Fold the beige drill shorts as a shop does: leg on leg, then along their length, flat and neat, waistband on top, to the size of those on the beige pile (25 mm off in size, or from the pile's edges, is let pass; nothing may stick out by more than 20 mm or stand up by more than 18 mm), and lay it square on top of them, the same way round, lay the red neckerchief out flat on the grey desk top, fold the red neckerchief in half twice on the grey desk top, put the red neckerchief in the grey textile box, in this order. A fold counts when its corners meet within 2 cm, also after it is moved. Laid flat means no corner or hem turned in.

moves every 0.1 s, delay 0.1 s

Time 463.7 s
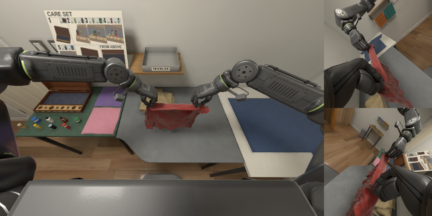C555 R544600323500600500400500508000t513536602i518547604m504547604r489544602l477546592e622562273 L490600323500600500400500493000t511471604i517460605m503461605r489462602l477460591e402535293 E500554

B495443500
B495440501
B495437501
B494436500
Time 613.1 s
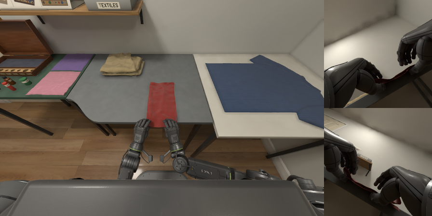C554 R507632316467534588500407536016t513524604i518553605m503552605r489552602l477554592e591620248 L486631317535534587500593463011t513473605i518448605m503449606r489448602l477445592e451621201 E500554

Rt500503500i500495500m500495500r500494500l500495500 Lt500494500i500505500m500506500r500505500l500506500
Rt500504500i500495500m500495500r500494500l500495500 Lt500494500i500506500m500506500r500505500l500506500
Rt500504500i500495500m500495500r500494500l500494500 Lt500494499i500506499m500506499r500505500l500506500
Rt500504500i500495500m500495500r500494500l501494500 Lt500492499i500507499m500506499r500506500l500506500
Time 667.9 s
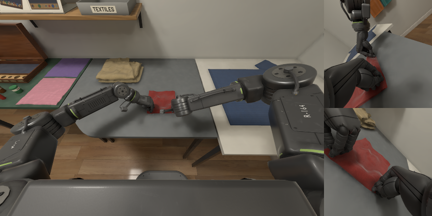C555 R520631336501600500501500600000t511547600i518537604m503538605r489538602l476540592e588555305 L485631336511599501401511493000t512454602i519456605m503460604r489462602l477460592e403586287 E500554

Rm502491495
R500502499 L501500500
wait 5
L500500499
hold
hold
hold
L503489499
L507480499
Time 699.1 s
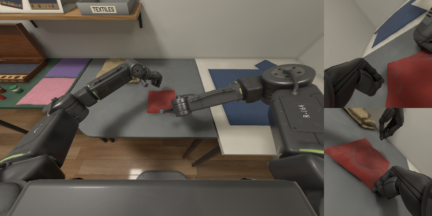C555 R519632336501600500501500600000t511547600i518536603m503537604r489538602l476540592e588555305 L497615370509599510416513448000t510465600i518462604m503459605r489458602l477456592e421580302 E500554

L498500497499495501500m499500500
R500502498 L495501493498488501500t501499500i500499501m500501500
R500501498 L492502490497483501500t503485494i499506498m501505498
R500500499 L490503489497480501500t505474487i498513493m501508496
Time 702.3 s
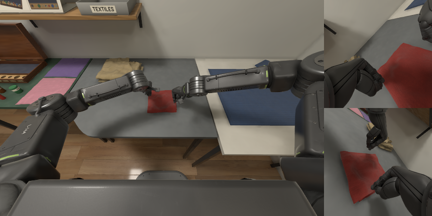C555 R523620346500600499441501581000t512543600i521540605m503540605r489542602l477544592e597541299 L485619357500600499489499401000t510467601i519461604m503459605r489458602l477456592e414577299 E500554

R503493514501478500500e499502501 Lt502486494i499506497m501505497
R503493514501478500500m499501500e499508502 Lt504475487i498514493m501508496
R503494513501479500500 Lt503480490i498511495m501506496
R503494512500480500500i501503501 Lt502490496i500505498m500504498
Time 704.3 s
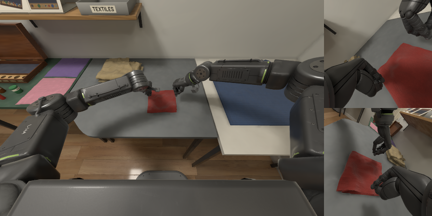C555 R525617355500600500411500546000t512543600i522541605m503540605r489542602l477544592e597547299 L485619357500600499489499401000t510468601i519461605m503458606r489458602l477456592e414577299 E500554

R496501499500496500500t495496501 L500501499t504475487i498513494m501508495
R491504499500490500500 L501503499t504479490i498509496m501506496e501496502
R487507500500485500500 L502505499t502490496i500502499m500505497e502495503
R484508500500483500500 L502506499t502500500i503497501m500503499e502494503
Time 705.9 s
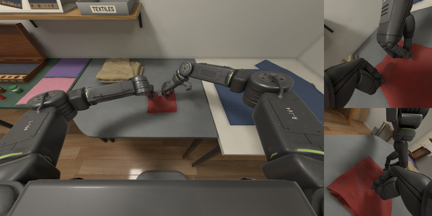C555 R511625356500600500400500493000t512543600i522541605m503540605r489542602l477544592e581562307 L486625357500600500490500401000t511462600i520463604m503459605r489458602l477456592e415574301 E500554

R500500499t495496501 L500501499i500498501
R500502499 L500502499
R500503499 L500503499
R500504499 L500503499t500492497i499506498m500503498
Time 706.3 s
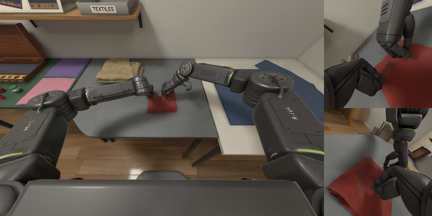C555 R511625356500600500400500493000t512542600i522541605m503540605r489542602l477544592e581562307 L486625357500600500490500401000t511467601i519459605m504459605r489458602l477456592e415575301 E500554

R500504499 L500504499t502480490i498512494m500506496
R500504499 L500504499t503475486i497515492m501508495
R500503499 L500504499t502485493i500509496m501505497
R500503499 L500503499t502494498i503503500m502503499
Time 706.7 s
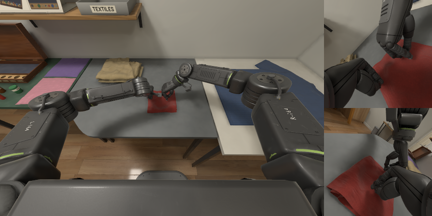C555 R511627356500600500400500493000t512542600i522541605m503540605r489542602l477544592e580563307 L486627357500600500490500401000t508463600i515464603m502459605r489458602l477456592e415576300 E500554

R500503499 L500503499t501503501i504497502m502501500
R500504499 L500503499t501506502i504496502m500501500
R500503499 L500503499t500505501
R500503499 L500503499
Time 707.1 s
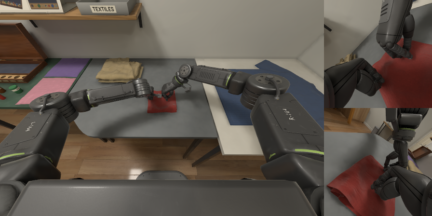C555 R511628356500600500400500493000t512542600i522541605m503540605r489542602l477544592e580564307 L486628357500600500490500401000t509466601i519461604m504458606r489458602l477456592e415576300 E500554

R500503499 L500504499t500492497i499505498m500503498
R500504499 L500504499t503480491i497514493m501510496r500504500l500504500
R500504499 L500504499t505473486i497517491m501512495
R500504499 L500503499m502512494
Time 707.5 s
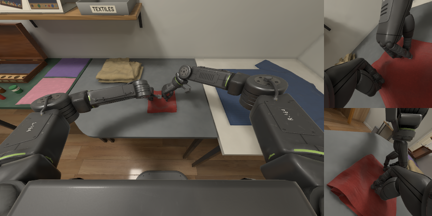C555 R511630356500600500400500493000t512542600i522541605m503540605r489542602l477544592e580565307 L486630357500600500490500401000t509463600i517465603m502459606r489459603l477458592e416577300 E500554

R500503499t497499501i499496499m500496500r500496500l500497500 L500503499t506478488i499512493
R500503499t499511495i497490496m500493498l500496500 L500504499t507478487i499511493m502513492
R500499499t501522487i496484492m501490495 L500499499
Rt503524485i496485492m502491495 L500499499m502513493
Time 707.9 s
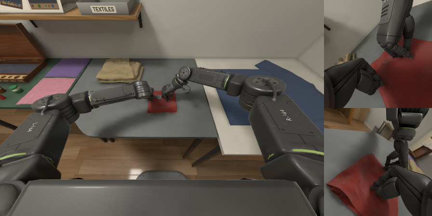C555 R511631357500600500400500493000t512543600i522538604m503538605r489539603l477541592e579566307 L486631357500600500490500401000t508462600i516469601m503459606r489461602l477460592e416577300 E500554

Rt503521487i497486493 Lt507477488
Ri500485492 Lt507478488
Rt505519488 Lt508478488i498509494
R500500499i500485491m502491494 Lt508477488
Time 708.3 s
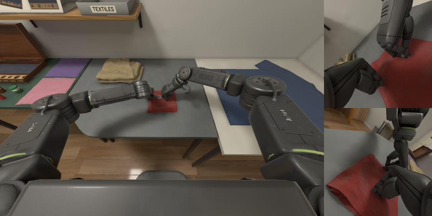C555 R511631357500600500400500493000t510549598i517536603m503538605r489538602l477540592e580565307 L486630357500600500490500401000t509460600i517469601m502458607r489461602l477460592e416577300 E500554

hold
Rt506519488i499486492 Lt507478487i498510494
Lt507478487
Ri498486492
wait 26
R501500498 L500500499500501500500
R501500495500503500500 L500501499500504500500
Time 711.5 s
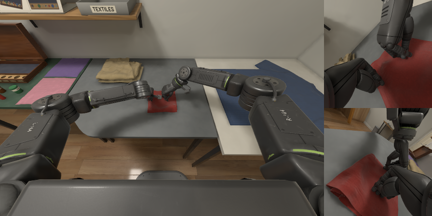C555 R511631356500600500400500493000t511550598i518537603m503538605r489538602l477540592e580566307 L486630357500600500490500401000t510460601i517468601m502458607r489461602l477460592e416577300 E500554

R501501493500506500500 L501501499500506500500
R501501491500508500500 L501501498500508500500
R501501490500509501500 L501501498500509500500
R500501490500509501500 L501501497500509500500
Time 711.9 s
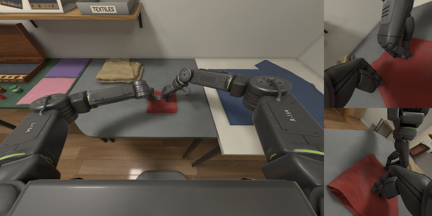C555 R511631354500600500400500500000t511550598i518537603m503537604r489538602l477540592e582565306 L487630356500600500482500402000t510460601i517468601m502458607r489461602l477460592e415577300 E500554

R501501490500509500500 L502501497500509500500
R501501489500509500500 L502501497500510500500
R501501489500510500500 L502501497499510500500
R500501488500510500500 L502501497499511500500
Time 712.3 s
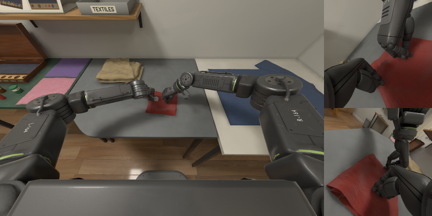C555 R511631351500600500401500511000t512550598i518537603m503537604r489538602l477540592e586563305 L487630356499600500471500404000t510460601i517468601m502458607r489461602l477460592e413576299 E500554

R500501488500510500500t505517489 L502502497500511500500
R500501488500511500500 L502501497500511499500
R500501488500511500500 L502501497500511499500
R500501488500511500500m501495498 L503501497500511500500
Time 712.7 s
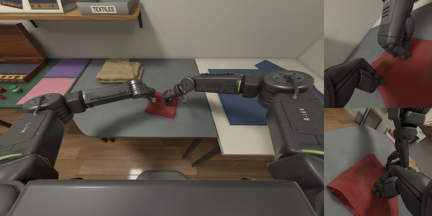C555 R511631347500600501403500524000t511551598i518536603m504534602r489538602l477540592e589559304 L488630355500600500459500409000t510460601i517468601m502458607r489461602l477460592e412576299 E500554

R499501488499511500500 L503501496500511500500
R499501487499512500500 L503502496500512500500
R499501487500512500500 L503501496499512500500
R499501487500512500500 L504501496499512500500
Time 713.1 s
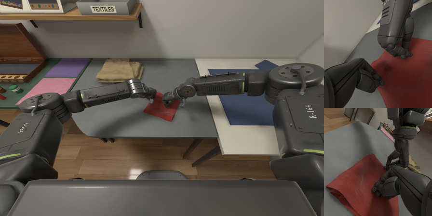C555 R511631343500600500407500537000t511551598i518536603m504533603r489538602l477540592e590554304 L489630354500600500447500415000t510460601i517469601m502458607r489461602l477460592e411575298 E500554

R499501487500512500500 L504501496500512500500
R499501487500512500500 L505502496500513499500
R498501487500513500500 L505501496500513499500
R498501487500513500500 L505501496500513500500
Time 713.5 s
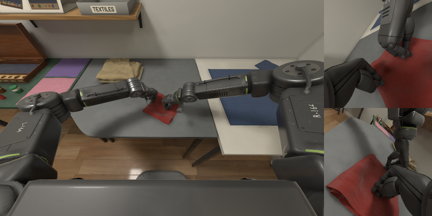C555 R510631339500600500414500550000t511551598i518536603m504533603r489538602l477540592e591551303 L490630353500600500435500424000t510460601i517469601m502458607r489461602l477460592e411574299 E500554

R498502488500513500500 L505501496500513500500
R498502488500513500500 L505501495500513500500
R498502487500513500500 L505502495499513500500
R498502487500513500500 L505501495499514500500
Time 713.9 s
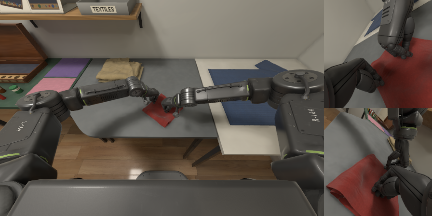C555 R509631335500600500423500563000t511551598i518536603m504533603r489538602l477540592e594557302 L492630352500600500424500435000t510460601i517469601m502458607r489461602l477460592e411573299 E500554

R497502488500514500500 L506501495500514500500
R497502488500514499500 L506501494500514500500
R497502489500512499500 L505501495500511500500
L503501496500507500500
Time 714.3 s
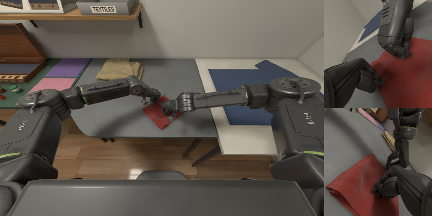C555 R508631331500600500434500575000t511551598i518536603m504533603r489538602l477540592e594562301 L494630350499600500414500449000t510460601i517469601m502458607r489461602l477460592e412572300 E500554

R500502496500503500500
hold
hold
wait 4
R499502497500504500500 L502501498499504500500
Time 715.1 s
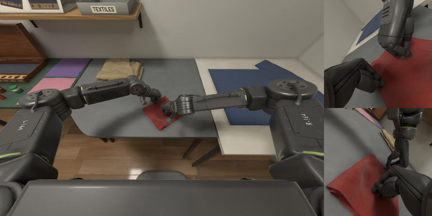C555 R508631330500600500437500578000t511551598i518536603m504533603r489538602l477540592e594563301 L494630350500600501412500453000t510460601i517469601m502458607r489461602l477460592e412572300 E500554

R498502493500508500500 L504501497499508500500
R497501490500511499500 L506502495500511500500
R497502489500513499500 L506501494500513500500
R497502489500513499500 L506501493500513500500
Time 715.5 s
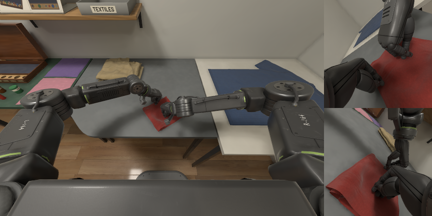C555 R507631328500600500443500582000t511551598i518536603m504533603r489538602l477540592e593565301 L495630349500600500409500459000t510460601i517469601m502458607r489461602l477460592e413572301 E500554

R497502489500513500500 L506501493500513500500
R497502490500513500500 L507501493500513500500
R496502490500513500500 L507501493499513500500
R496502490500513499500 L507501493499513500500
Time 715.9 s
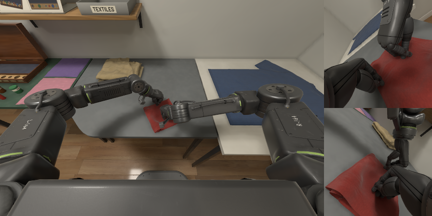C555 R506631324500600500459500591000t511551598i518536603m504533603r489538602l477540592e590570302 L498630347500600501403500476000t510460601i517469601m502458607r489461602l477460592e415573302 E500554

R496502490500513499500 L507502492499513500500
R496502490500513499500 L507502493500513499500
R496501490500513500500 L507501493500514500500
R496502491500514500500 L507501493500514500500
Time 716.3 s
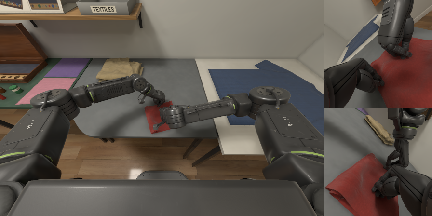C555 R505631321500600500472500596000t511551598i518536603m504533603r489538602l477540592e586572303 L500630345500600500401500489000t510460601i517469601m502458607r489461602l477460592e417574302 E500554

R496502492500514500500 L507501493500514500500
R496502492500512499500 L506501492500512500500
R497501492500509499500 L505501491500509500500
R498501490500506499500m501496497 L504501490500506500500
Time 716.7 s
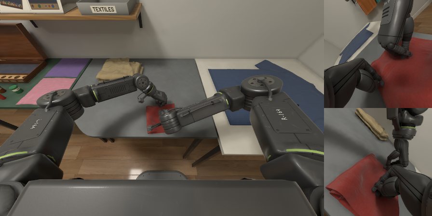C555 R503631318499600501489499599000t511551598i518536603m504533603r490538602l477540592e575561309 L502630343500600501400500507000t510460601i517469601m502458607r489461602l477460592e421575303 E500554

R499501489 L503501488
R499501487 L502502486
R500501485 L502502485
R500501483 L501502483
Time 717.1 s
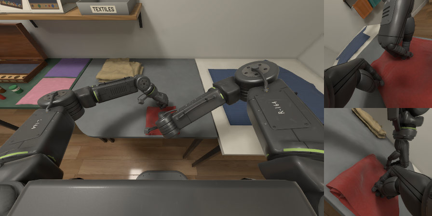C555 R502631315499600501493499600000t511551598i518536603m504533602r490538602l477540592e570556310 L503630339500600501401500511000t510460601i517469601m502458607r489461602l477460592e420576303 E500554

R500501483 L501501482499500500500
R500501482 L500502481
R501501481 L499502481
R502501481 L499501480
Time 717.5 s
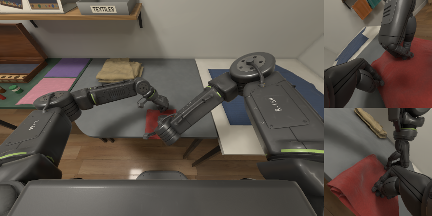C555 R502631309499600501493499600000t511551598i518536603m504533602r490538602l477540592e563549312 L503630333500600501401500510000t510460601i517469601m502458607r489461602l477460592e417576301 E500554

R502501480 L498501480
R501501485 L499501484
R501501491
hold
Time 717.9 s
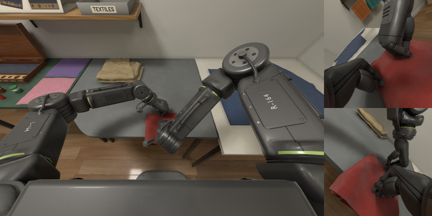C555 R503631303499600501493499600000t511551598i518536603m504533602r490538602l477540592e558545312 L503630328500600501401500510000t510459601i517469601m502458607r489461602l477460592e414576300 E500554

L500502498
hold
Re496495500
hold
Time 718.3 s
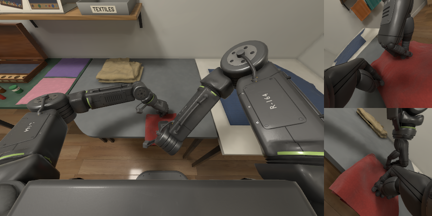C555 R503631302500600501493499600000t511551598i518536603m504533602r490538602l477540592e556544312 L503630327500600500401500510000t510459601i517469601m502458607r489461602l477460592e414576300 E500554

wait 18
Lt507478487
hold
hold
hold
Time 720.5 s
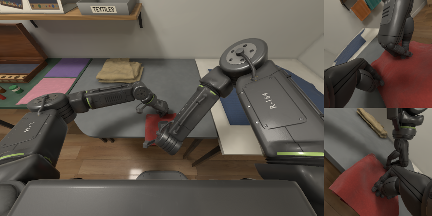C555 R503631302500600501493499600000t511551598i518536603m504533602r490538602l477540592e555543312 L503630327500600500401500511000t511457600i517468602m502459607r489461602l477460592e414576300 E500554

hold
Lt506481488
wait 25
R501492503499500499500 L499490499
R502483506 L497481498
R504481507 L496478498500500501500
R505485505500499500500 L495483497500498501500
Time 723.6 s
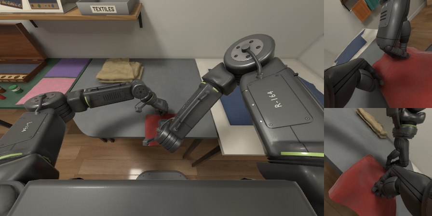C555 R503628303500600499493501600000t511551598i518536603m504533602r490538602l477540592e557541311 L502627327500600500401500510000t511457600i517468602m502459607r489461602l477460592e413575299 E500554

R506490505 L494487497500496500500
R507491505500498500500 L492490497500494500500
R508492505500497500500t501485507i500506502m499509503r500504500l500504500 L491491495500492500500t504489494i499504498m502507494r500496500l500496500
R509493504500496500500i501506501 L490492494500489500500t503496499i500500499m502505495
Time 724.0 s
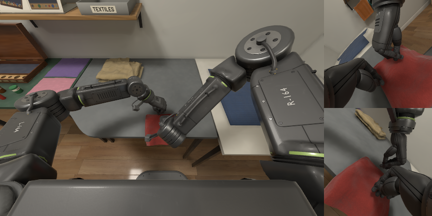C555 R505624306500600499491501600000t511551598i518537603m504533602r490538602l477540592e561537310 L500622326500600500400500505000t511457600i517467602m502459607r489461602l477460592e410572299 E500554

R510494504500495500500t501489505i501502499m499507502 L489493493500486500500t502502502i501497499m501504496
R510495504500495500500t500489505m499507503e514490495 L488495493500483500500t500509505i501494501m500503498
R511496504500494500500t500490504 L488496492500481500500i502494502e483494489
R511497503500493500500t499491504 L488496491499479500500t500509503i502495503e483495488
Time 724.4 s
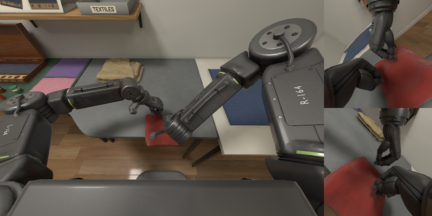C555 R509622307500600499485501599000t512549601i519539603m504536601r490542602l477544592e567534309 L495620324500600500401500488000t511457601i518464601m502456607r489458602l477456592e405570295 E500554

R511498503501492500500t499487504i501502501m499507503 L487497491500478500500t499509503e485496488
R511498502501492500500t498487505 L487498490500477500500
R511499501500493500500i501502501 L487499490500477500500i502496502
R509499501500493500500i501502501 L489499491500479500500t498509502
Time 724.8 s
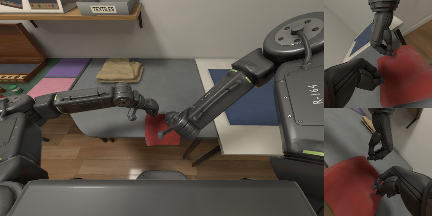C555 R513621309500600500475500597000t512549601i520540603m504537601r490542602l477544592e574530306 L490619321500600500409500458000t511457601i519463603m502456607r489458602l477456592e398569290 E500554

R507499501 L493499493500485500500
Rt497488503i501501501 Li502497502
Li502496502m501503498
R500500499i501501501 Lt497508502
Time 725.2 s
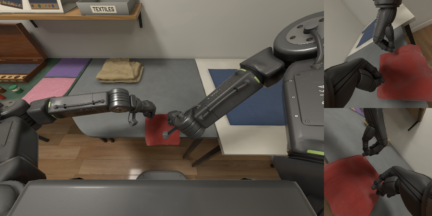C555 R515621309500600500471500596000t512548601i520540604m504537601r490542602l477544592e577530305 L488619319500600500415500447000t511459601i520463603m503457606r489458602l477456592e396570288 E500554

Rt497492503i501500501m499505503 Li502497501
Rt496492503
hold
Rt496489504i500502500m499506503 Lt497507502i502497501
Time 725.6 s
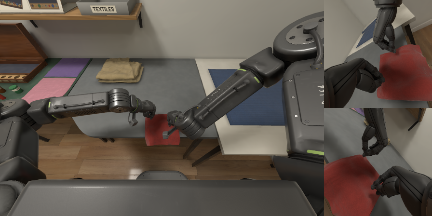C555 R514621309500600500471500596000t512548601i522540605m504536601r490542602l477544592e577530305 L488619319500600500415500447000t511460601i521461604m503457606r489458602l477456592e396570288 E500554

Li501498501
Rt496492503i501500500 L500500500
R500500501 L500500501i499500500 B499500500
R500500504 L500500503i498501499 B496500500
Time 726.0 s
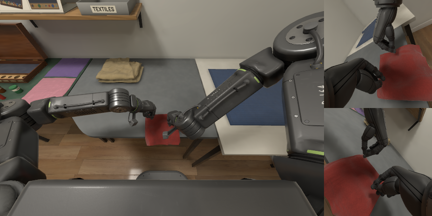C555 R514621309500600500471500596000t512547602i522541605m504537601r490542602l477544592e577530305 L488619319500600500415500447000t511463602i522459605m503458605r489458602l477456592e396570288 E500554

R501499506t496492502 L500499506i498501500 B494500500
R501499508t496490503i499501500m499506503 L501499508i498501500 B491500500
R501499511 L501499511 B489500500
R501500514t496493502i499500499 L501500514 B487500500
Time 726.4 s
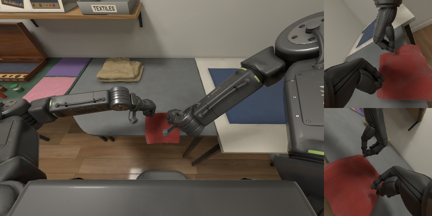C555 R514621312500600500471500596000t513546602i522541605m504537601r490542602l477544592e577530306 L488619322500600500415500447000t510465602i520459605m503458605r489458602l477456592e397570289 E500554

R501499516e500495498 L500499516 B487500501
R501499517t496494502 L500499517 B486500501
R500499518i500499500m500505502 L500499518i499501499 B485500500
R500500518t496495501 L501499518500500500500 B484500500
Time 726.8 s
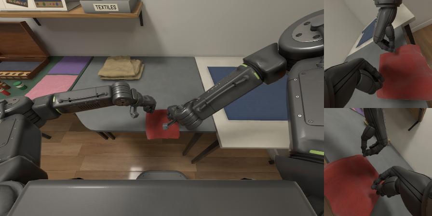C555 R515622318500600500471501596000t513547602i521541604m503537601r490542602l477544592e578528305 L488619328500600500415500447000t510466602i519460605m503458605r489458602l477456592e398570291 E500554

R500499517t496494501 L501499517 B485500500
R501499517i500499500 L501500516i499501500 B486500500
R500499516t495494502 L500500515 B487500500
R501500514 L500500514 B488500501
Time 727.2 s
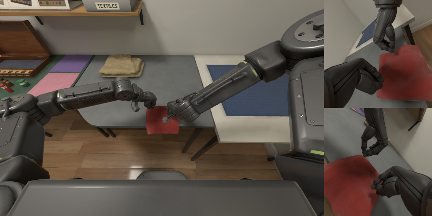C555 R515621324500600500471500596000t513547601i522540604m504537601r490542602l477544592e578528305 L488619334500600499415500447000t510466602i518460605m503458605r489458602l477456592e400569293 E500554

R500500511 L500499511 B490500501
R500500508 L501499508t499500500 B493501500
R500500506 L500499506 B496501500
L500500504
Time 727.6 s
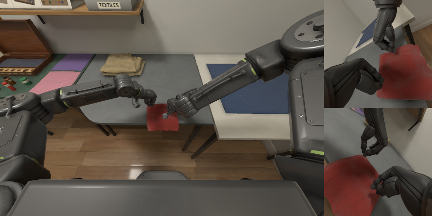C555 R515622329500600500471500596000t513547601i522540605m504537601r490542602l477544592e579528304 L488619339500600500415500447000t509466603i518460605m503458605r489458602l477456592e402569294 E500554

hold
hold
hold
hold
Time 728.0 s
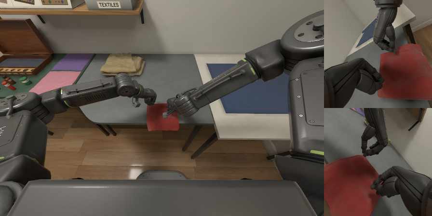C555 R515622329500600500471500596000t513547601i522540605m504537601r490542602l477544592e579528304 L488619339500600500415500447000t509466603i518460605m503458605r489458602l477456592e402569293 E500554

hold
R504497497503497503500m499503502e516509497 L499498496501497497500
R508495495505494505500t495487504i500504501m499511504r499507501l498506501e532517493 L497496493502494493500t499506501i501495501m500495501r500494501l498494502
R511493493507493508500t495471505i501519503m498526506r499517502l497520502e544525488 L496495490504491490500t498521503i502479503m500483502r500483502l497480502
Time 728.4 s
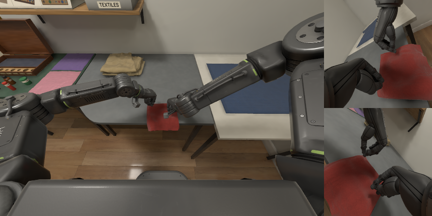C555 R515621328499600501469498595000t513546601i522541605m504537601r489542602l477544592e580529304 L488619338502600500416502445000t509466603i518460605m503458605r489457602l477456592e402570293 E500554

R512492492508492509500t494459504i500535501m498535505r499531500l499532499e548528483 L496495489505490489500t500532502i501465501m500469501r499469501l499469499
R512492491509492509500t496461501i499532500m500533501r500525500l500524498e546530480 L495496488505489489500t501528500i500473500m500469499r501475499l502477498
R512493491510492509500t500477498i498519498r501514499l503514497e547532476 L495496487505490488500t502516499i498481498m500480498l502487497
R512493491511493509500t502489498i498507498r501509498l502507497e544534473 L495496486506490487500t502506499r501491498l502493497
